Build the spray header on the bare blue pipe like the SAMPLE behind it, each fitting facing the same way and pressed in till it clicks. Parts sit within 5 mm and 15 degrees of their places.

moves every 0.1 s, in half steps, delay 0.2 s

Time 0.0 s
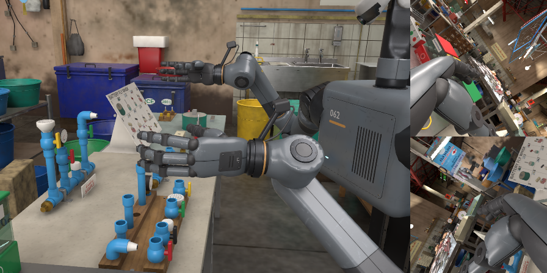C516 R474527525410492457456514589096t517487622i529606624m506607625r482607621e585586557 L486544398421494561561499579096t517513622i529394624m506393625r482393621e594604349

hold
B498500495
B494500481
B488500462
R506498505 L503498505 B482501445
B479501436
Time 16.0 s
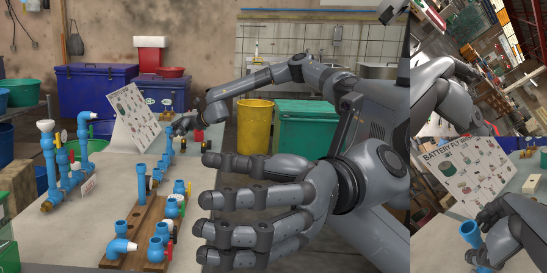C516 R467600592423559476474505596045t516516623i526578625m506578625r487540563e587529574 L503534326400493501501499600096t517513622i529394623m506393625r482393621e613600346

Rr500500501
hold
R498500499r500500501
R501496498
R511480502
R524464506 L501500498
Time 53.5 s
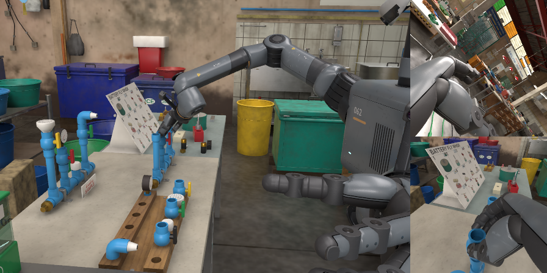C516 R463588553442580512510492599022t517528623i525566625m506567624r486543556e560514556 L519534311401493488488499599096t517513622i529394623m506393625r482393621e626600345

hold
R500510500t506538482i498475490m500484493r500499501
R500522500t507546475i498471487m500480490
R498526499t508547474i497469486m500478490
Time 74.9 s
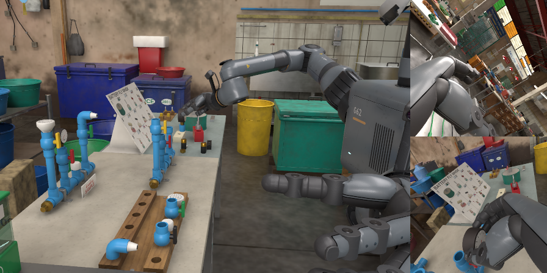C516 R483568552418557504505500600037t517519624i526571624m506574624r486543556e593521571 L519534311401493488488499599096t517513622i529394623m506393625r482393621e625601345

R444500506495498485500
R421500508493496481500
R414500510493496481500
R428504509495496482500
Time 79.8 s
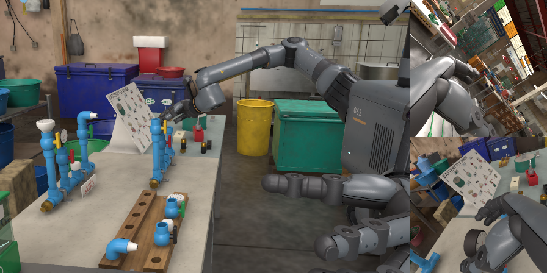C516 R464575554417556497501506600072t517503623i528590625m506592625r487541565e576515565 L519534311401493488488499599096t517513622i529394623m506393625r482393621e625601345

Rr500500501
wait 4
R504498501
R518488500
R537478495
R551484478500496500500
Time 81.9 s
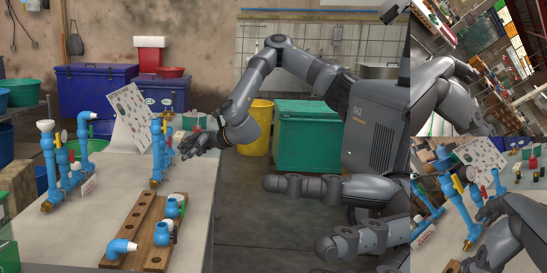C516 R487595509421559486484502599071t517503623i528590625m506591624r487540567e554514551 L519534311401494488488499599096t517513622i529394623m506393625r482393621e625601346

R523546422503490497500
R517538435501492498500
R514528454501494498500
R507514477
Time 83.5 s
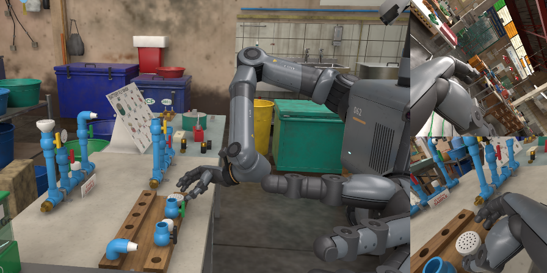C516 R486613485424561479473500596057t517510623i527583625m506584625r487540567e536526531 L519534311401494488488499599096t517513622i529394623m506393625r482393621e625601346

R491508498t500504500i500495500m500495500
Rt500504500i500495500m500495500
Rt500504500i500495500m500495500
Rt500504500i500495500m500495500
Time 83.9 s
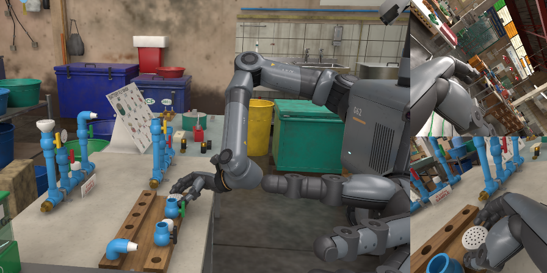C516 R483616484424561479473500596046t517515623i526577625m506578625r487540567e535527530 L519534311401493488488499599096t517513622i529394623m506393625r482393621e625601346

Ri500498500m500498500
Rt501515498i500493499m500494498r500500498
Rt502526494i499488497m500489496r500500497
Rt502528493i499486497m500487496
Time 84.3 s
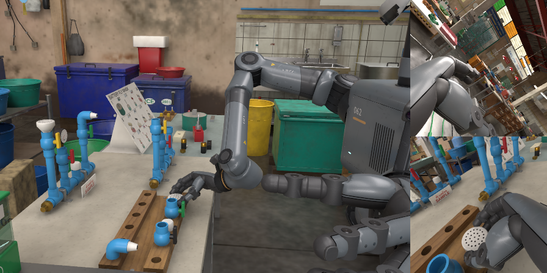C516 R483616485424561479473500596043t517516624i526575625m506576625r487540567e535527530 L519534311401493488488499599096t517513622i529394623m506393625r482393621e625601346

R500488500t503529493i499484497m500485496r500500497
R502466501r500500497
R502448501t503529492
R502438504r500500497
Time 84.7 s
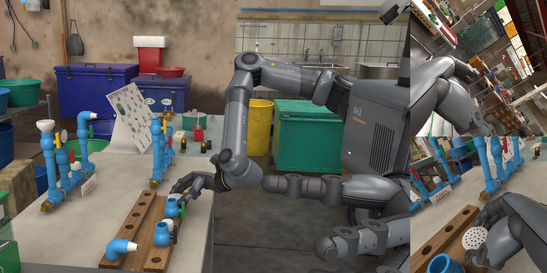C516 R483614484424561479473500596040t516518623i526574625m506574624r487540563e536525531 L519534311401493488488499599096t517513622i529394623m506393625r482393621e625601346

R500434518
R497430543
R495428563t504529492r500501497
R496428577e580460573
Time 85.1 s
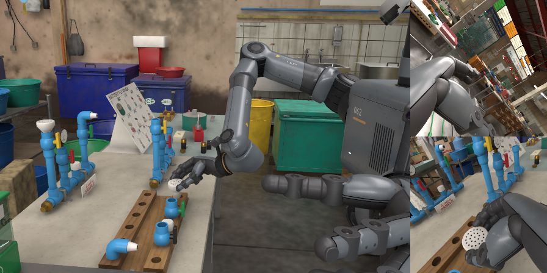C516 R483601487424561479473500596039t516518623i526574625m506574625r487540560e543516539 L519534311401493488488499599096t517513622i529394623m506393625r482393621e625601346

R495430581
R494430580
R494430580501502498500r500501499
R495430581
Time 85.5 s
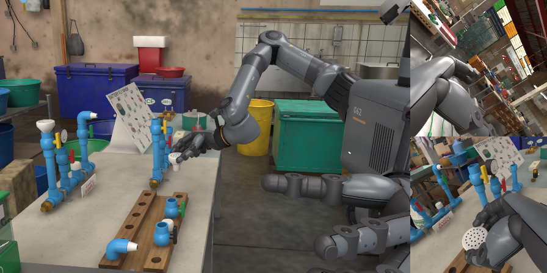C516 R481585503424561478473500596039t516518623i526574625m506574625r487541557e562510555 L519534311401493489489499599096t517513622i529394623m506393625r482393621e625601346

R495428581
R495430581
R494430580
R494432577
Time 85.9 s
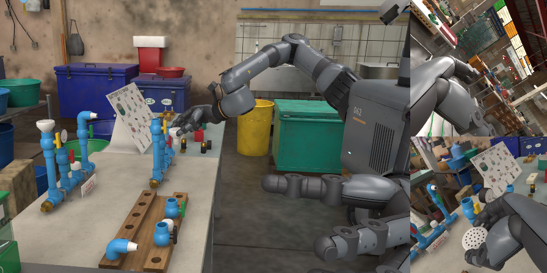C516 R480570521424562479474500596039t516518623i526574625m506574625r486542556e583515567 L519534311401493489489499599096t517513622i529394623m506393625r482393621e625601346

R496440568
R496454553
R498472533502502501500
R498488514
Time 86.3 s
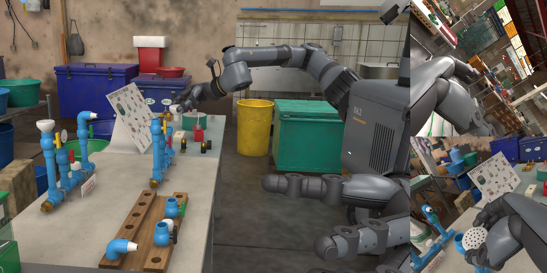C516 R479556536424562479474500596039t516518623i526574625m506574625r486542556e596522571 L519534311401493489489499599096t517513622i529394623m506393625r482393621e625601346

R499498502
hold
hold
R478500494500500494500
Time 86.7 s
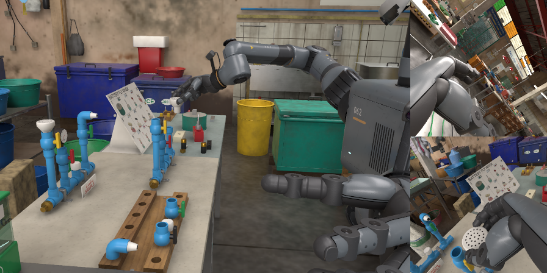C516 R479554539424561480474500597039t516518623i526574625m506574625r486542556e597522572 L519534311401493488488499599096t517513622i529394623m506393625r482393621e625601346

R452500487499500486500
R432502483502500480500
R425504482502498480500e418450463
R438510486500498484500
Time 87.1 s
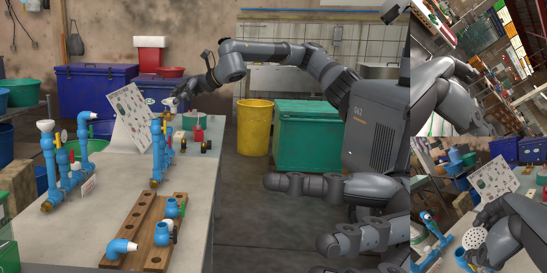C516 R472554538428566480474502597039t516518623i526574625m506574625r486542556e586516568 L519534311401493488488499599096t517513622i529394623m506393625r482393621e625601346

R458512490501500490500
R480520496500500494500
R492518501
R494512500
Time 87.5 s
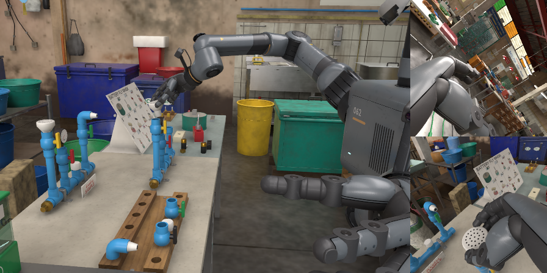C516 R460557534436574480474504596039t516518623i526574625m506574625r486542556e575510562 L519534311401493488488499599096t517513622i529394623m506393625r482393621e625601346

R491506498500500503500
R498504499498500511500
R510506501493500520500
R516510503490500526500
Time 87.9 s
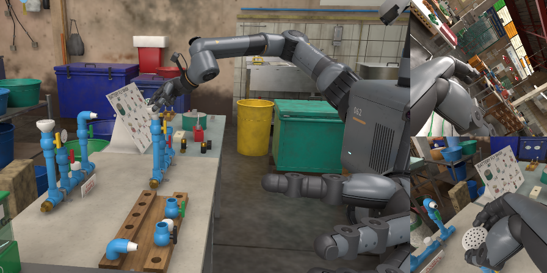C516 R459560534435573479474504596039t516518623i526574625m506574625r486542556e574510562 L519534311401493488488499599096t517513622i529394623m506393625r482393621e625601346

R513514503492500525500
R507510501497500516500t505529492r500501500
R503502500498500506500
hold
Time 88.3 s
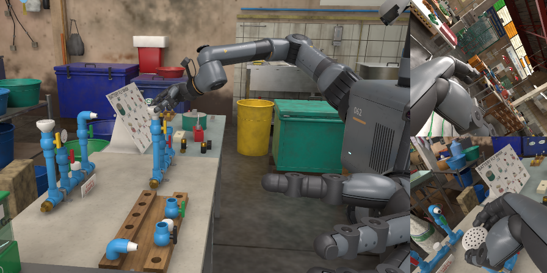C516 R461562535423560476473505596039t516519623i526574625m506574625r486542556e579514566 L519534311401493489489499599096t517513622i529394623m506393625r482393621e625601346

R501500498500500500500
R500500497
hold
R498502499t504534489i498481495m500483494
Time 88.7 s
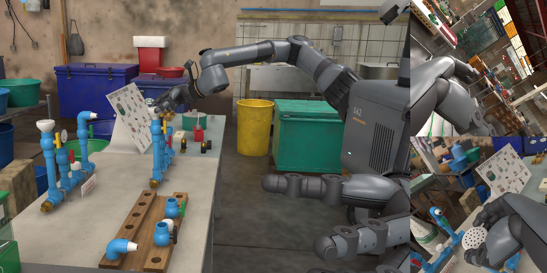C516 R461562535423558476473505596039t518519624i526574625m506574625r486543556e579514566 L519534311401493488488499599096t517513622i529394623m506393625r482393621e625601346

R500510500t506548479i498473491m500476490
R501522498t506550477i498472491m500475490
R501528498t507552476i498470490m500473489
R500532500
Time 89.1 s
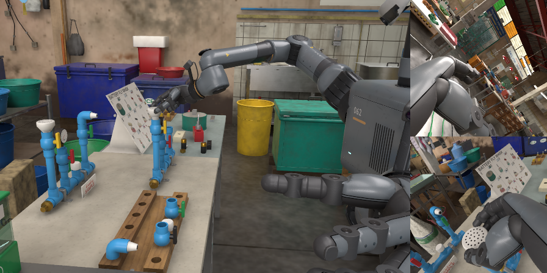C516 R461563535423558476473505596038t517519623i526574625m506574624r486543556e579514566 L519534311401493488488499599096t517513622i529394623m506393625r482393621e625601346

R497542500
R497548500
R497548500
hold
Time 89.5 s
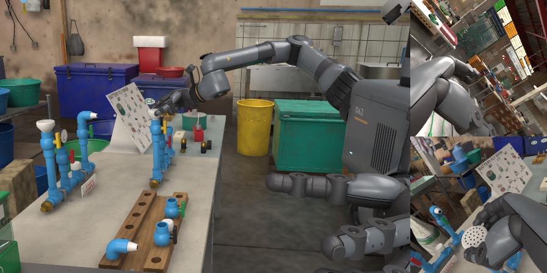C516 R462564535421556476473503596038t519520623i526575625m506573624r486543556e578514565 L520533311401493489489499599096t517513622i529394623m506393625r482393621e625601346

hold
hold
R496528502
R496514502
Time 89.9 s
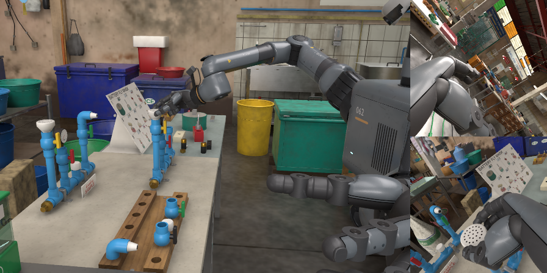C516 R462565535421556476473503596037t522521623i526576625m506571624r486543556e578514566 L520534311401493488489499599096t517513622i529394623m506393625r482393621e625601346

R496502502
R498492499
R498492499
hold
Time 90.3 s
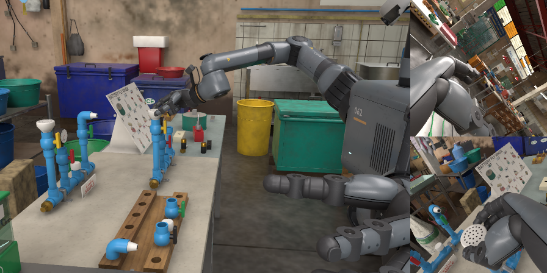C516 R462564535422558475473504596037t521520623i526576625m506572624r486543556e579515566 L519534311401493488488499599096t517513622i529394623m506393625r482393621e625601346

R500492500
hold
Rt503540485i498476494m500480492
Rt501515497i499492499m500493498
Rt500499500i500501500m500501500
